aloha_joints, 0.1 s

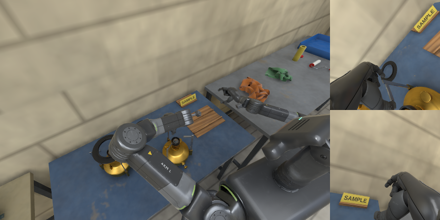R joints 36 63 -44 116 2 -36 88, 558 -260 213, 65 32 -69, 76 -16 63, 46, tips 15 5 124, 15 88 126, 6 44 74, -10 41 66, -22 39 59. L joints 123 33 -126 118 66 -71 90, 468 159 210, 2 19 -98, -100 -7 -3, 45, tips 15 -6 124, 15 -87 125, 6 -43 74, -10 -41 65, -21 -39 59. Torso joints 361. Base. Camera -21 355 939, 64 -23 -74, -39 -92 -5
[2.151, 0.567, -2.191, 2.054, 1.147, -1.232, 1.569, 0.47, 0.015, -0.006, 0.124, 0.015, -0.087, 0.125, 0.006, -0.043, 0.074, -0.010, -0.041, 0.065, -0.021, -0.039, 0.059, 0.632, 1.100, -0.774, 2.018, 0.042, -0.630, 1.537, 0.47, 0.015, 0.005, 0.124, 0.015, 0.088, 0.126, 0.006, 0.044, 0.074, -0.010, 0.041, 0.066, -0.022, 0.039, 0.059, 0.361, 0.000, 0.000, 0.000]

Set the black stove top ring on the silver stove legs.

[2.179, 0.570, -2.169, 2.049, 1.189, -1.247, 1.540, 0.47, 0.015, -0.005, 0.124, 0.015, -0.088, 0.125, 0.006, -0.044, 0.073, -0.010, -0.040, 0.066, -0.021, -0.039, 0.060, 0.632, 1.100, -0.774, 2.018, 0.042, -0.630, 1.537, 0.47, 0.015, 0.006, 0.124, 0.015, 0.089, 0.126, 0.006, 0.044, 0.075, -0.010, 0.041, 0.065, -0.021, 0.040, 0.059, 0.361, 0.000, 0.000, 0.000]
